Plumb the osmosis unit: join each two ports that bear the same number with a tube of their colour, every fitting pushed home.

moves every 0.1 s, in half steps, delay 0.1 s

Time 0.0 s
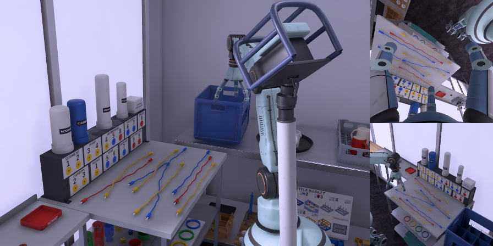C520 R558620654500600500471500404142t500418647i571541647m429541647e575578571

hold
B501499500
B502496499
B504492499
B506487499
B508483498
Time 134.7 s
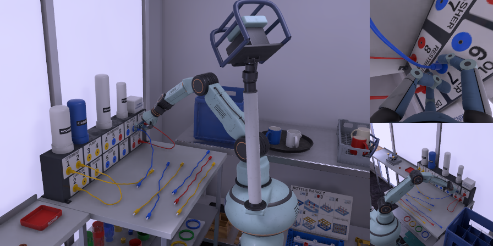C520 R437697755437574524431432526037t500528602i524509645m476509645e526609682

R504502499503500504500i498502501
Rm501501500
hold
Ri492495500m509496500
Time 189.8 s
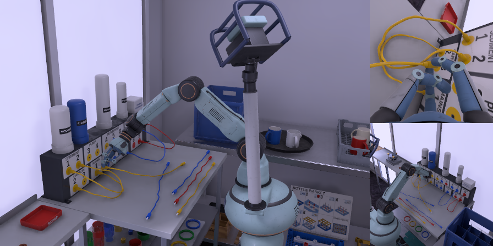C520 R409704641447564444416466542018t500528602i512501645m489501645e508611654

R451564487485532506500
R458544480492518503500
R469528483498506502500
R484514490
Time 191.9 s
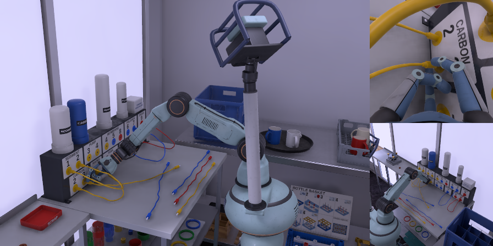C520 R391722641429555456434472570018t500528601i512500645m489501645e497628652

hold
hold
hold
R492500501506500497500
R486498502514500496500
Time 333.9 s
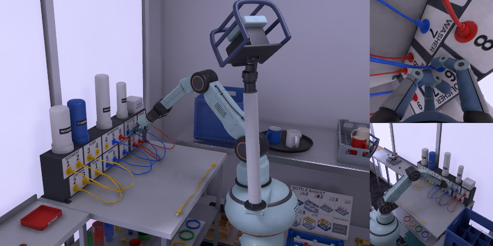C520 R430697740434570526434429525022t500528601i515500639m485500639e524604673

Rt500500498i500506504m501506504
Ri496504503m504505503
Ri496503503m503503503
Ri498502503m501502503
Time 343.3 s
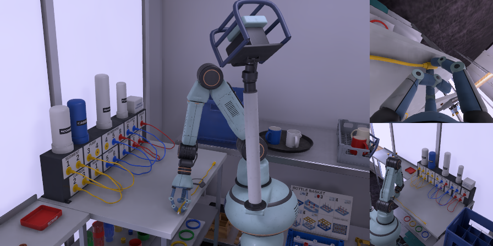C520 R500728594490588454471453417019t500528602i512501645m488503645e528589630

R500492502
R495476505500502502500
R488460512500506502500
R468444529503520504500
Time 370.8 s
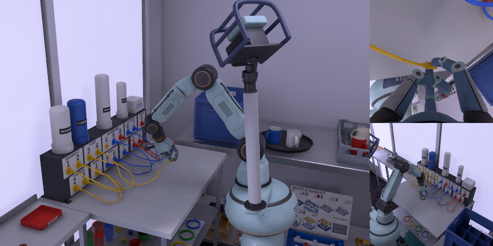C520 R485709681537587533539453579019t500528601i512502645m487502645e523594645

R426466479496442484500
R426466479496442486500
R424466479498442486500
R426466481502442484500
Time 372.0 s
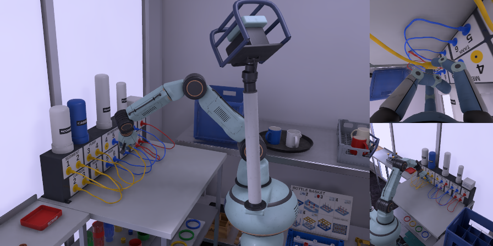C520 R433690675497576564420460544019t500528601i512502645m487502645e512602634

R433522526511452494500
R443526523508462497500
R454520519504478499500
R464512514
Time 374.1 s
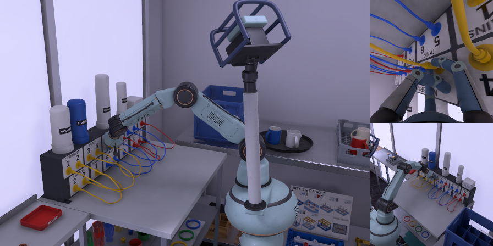C520 R408696686472570565408460503019t500528601i512501644m487501645e503612639

hold
hold
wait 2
R491500505494500501500
R483500509486500504500
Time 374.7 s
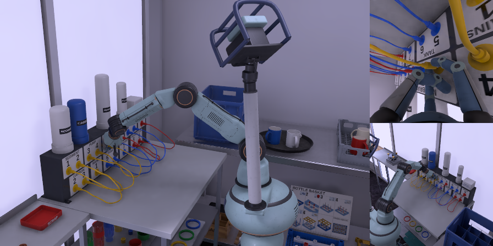C520 R408696686472570565408460503019t500528601i512500644m487501645e503613639

R485500508475500508500
R491500509467500511500
R495500509464500514500
R497498507466500513500
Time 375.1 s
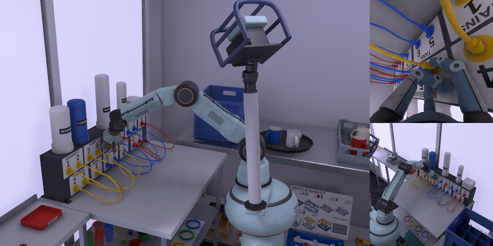C520 R406696687468579553411456511019t500528601i511497643m487497644e505611642

R497498507479498509500
R496500503492498503500
hold
hold
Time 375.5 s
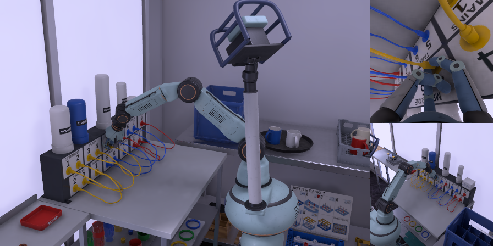C520 R406696687462584540414453517019t500528602i511497643m487497644e508608646

hold
hold
hold
hold
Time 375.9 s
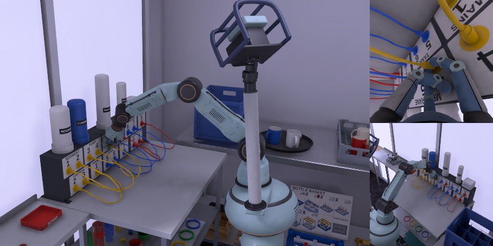C520 R406696687462584540414453517019t500528601i511497643m487497644e508608646

hold
Rt500500501i510506499m490506499
hold
Ri510506499m490506499
Rt500500499i511508500m489508500
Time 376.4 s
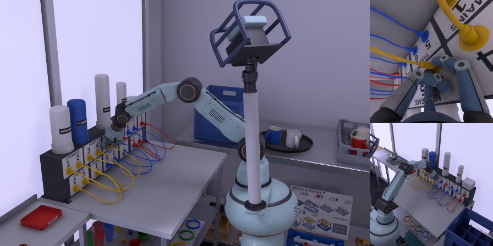C520 R406696687462584540414453517027t500528602i518502642m481502642e508609646

Rt500499495i507507502m491511502
Rt500499497i508512504m490515504
Rt500500501i507514506m491518505
Ri504514505m495518505
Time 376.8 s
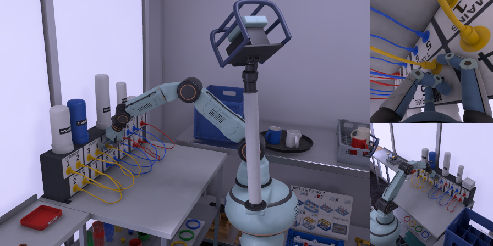C520 R406696687462584540414453518038t500527598i525507643m473507643e508609646

Rt500501503i502513504m498517504
Ri499510503m502514504
R488498504500500500500i496507501m505511502
hold
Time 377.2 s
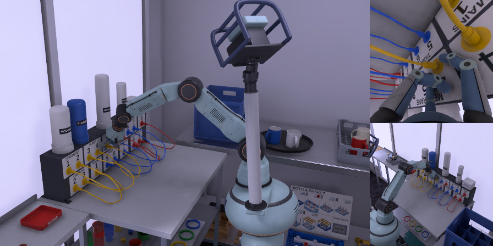C520 R407696687462584540414453518042t500528602i527510647m472511647e508608646

hold
R500504502503496510500i497498496m503497496
R510508500507494519500m502497496
R522510499510494523500i500496496m499496496
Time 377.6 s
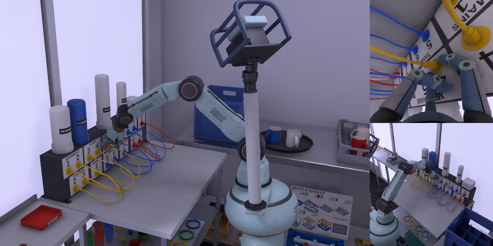C520 R407696687458581541416448516037t500528602i524510645m476510645e509607646

R529510493510494525500i499500500m501500500
R527506492508494523500i499503502m502503502
R521506493505494517500i498504503m503504503
R510506497503496510500m502503502
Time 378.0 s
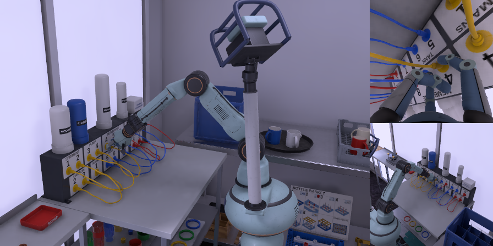C520 R412697686443570544425434508036t500528602i523510644m476509645e515601645

Ri499502502
R500500500m501501501
hold
Ri491495500m509496500
Ri486492495m514493495
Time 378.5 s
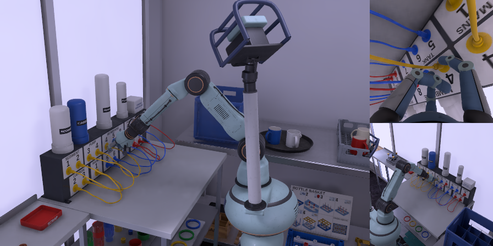C520 R413698686441568544427432507036t500528602i522512647m478512647e516600645

Ri484491492m516491492
Ri484491491m516491491
Ri485492490m515492490
Ri484494490m515493490
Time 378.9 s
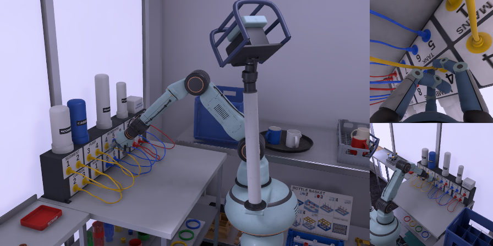C520 R413698686441568544427432507018t500528602i510504642m490505642e516600645

Ri483496489m516495489
Rt500500499m516496490
Rt500500498i484497490
hold
hold
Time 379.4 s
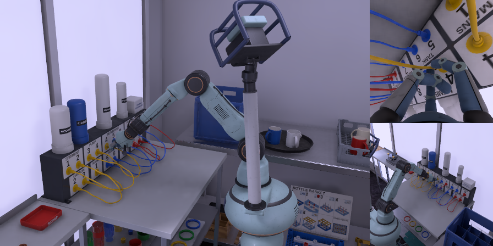C520 R413698686441568544427432507015t500528600i509502641m491503642e516600645

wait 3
R496494499
R488488500
R480488503
R475494508
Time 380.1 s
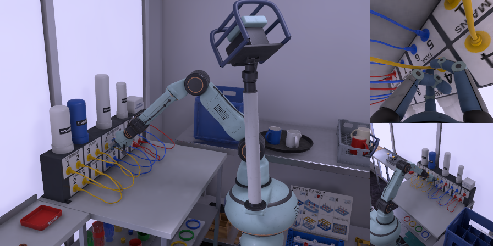C520 R412697686441568544427432507015t500528600i509499640m491500640e516600645

R471498510i485503493m516502493
R467498511i489505496m512505496
R464498514i487506496m513505496
R462500514
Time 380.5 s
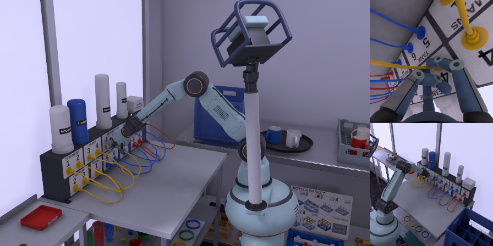C520 R409696687441568544427432507019t500528600i509491636m491492637e514602645

R469498511t500500501
hold
hold
hold
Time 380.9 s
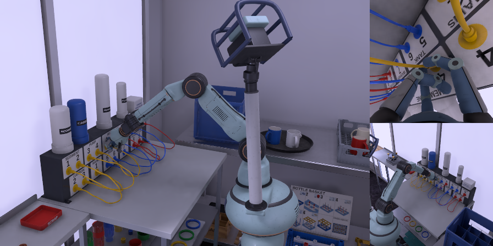C520 R406695687441568544427432507026t500528601i510485633m491485633e512603646

R491502505
R504504501
R514504498
R518504497
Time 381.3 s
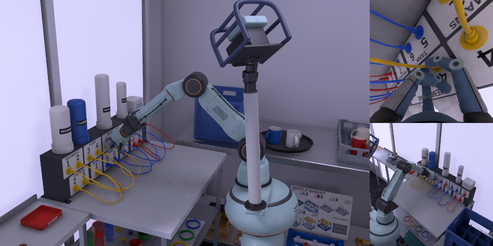C520 R408696687441568544427432507020t500528601i510491637m491491637e513602645

R514502498i486505495m512505496
Ri486501493m512501494
Ri487500493m511500494
Rt500500501i487501494m511501495
Ri508505502m493505502
Ri507504499m492504499
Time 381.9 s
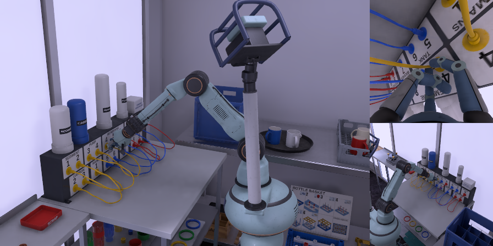C520 R410697686441568544427432507015t500528601i510498640m491499640e515601645

Ri508504499
Rt500500498i508504498m491503499
Ri507506504m494506504
Ri500505504m500505504
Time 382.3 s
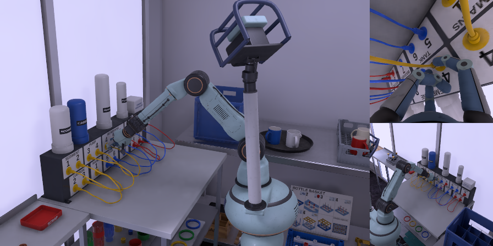C520 R411696687441568544427432507026t500528602i518502639m484502639e515600645

Ri494503503m504503503
Ri494502503m504502503
Rt500500501i497502503m501502503
Rt500500502i500502503
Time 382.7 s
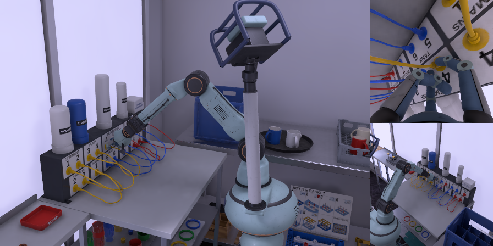C520 R411696686441568544427432507027t500528600i517508643m484508643e515600645

Rt500500502
Rm500500501
hold
R502496498t500488521i501500501m499501501
R511474490t500455541i511506500m489507500
R521446481498498500500t500434540i521512500m479513500
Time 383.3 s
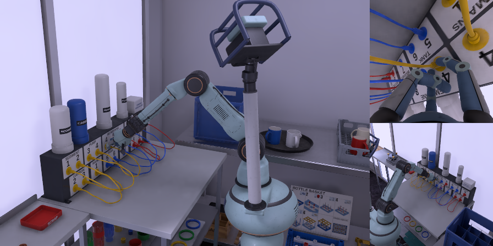C520 R411696686441568544427432507028t500527606i517510646m483509647e515600645

R533426477493494497500t500429525i530517500m470517500
R541420479489488494500t500442508i534520500m466519500
R543424487485484494500t500452501i535521500m465520500
R541434492485484494500t500468499i527516499m473516499
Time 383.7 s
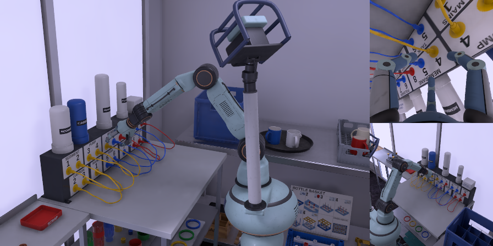C520 R417681682440570538426433506084t500451648i544525648m456525648e527591643

R552446498487484492500
R565454500486482490500t500493499
R584462507484478490500
R599472511482476489500
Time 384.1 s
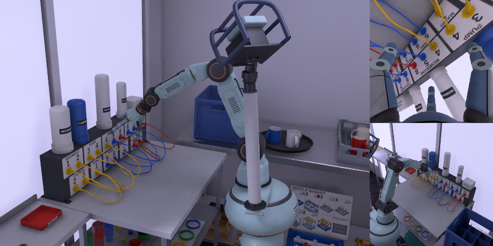C520 R429669680440577523422438503142t500419647i571541647m429541647e541583643

R601478513482474487500
R595482514484476488500
R579486512488482490500
R560490509493486491500
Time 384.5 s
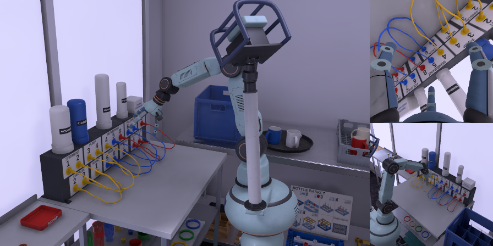C520 R450663682443582502418444496142t500418647i571541647m429541647e556578641

R537496504495492493500
hold
hold
hold
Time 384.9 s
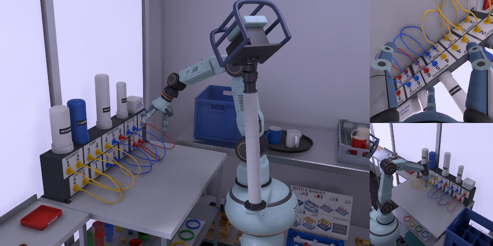C520 R459662683447585495416447493142t500418647i571541647m429541647e559577640

hold
hold
hold
hold
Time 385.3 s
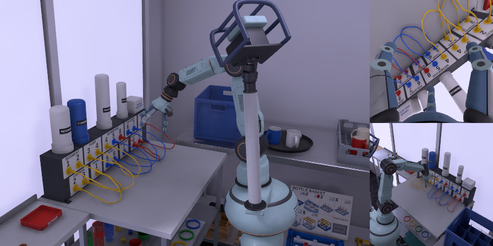C520 R459662683447585495416447493142t500418647i571541647m429541647e559577640

hold
hold
hold
hold
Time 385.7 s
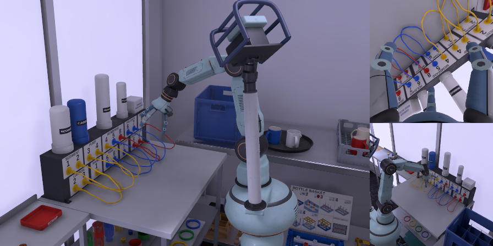C520 R459662683447585495416447493142t500418647i571541647m429541647e559577640

done
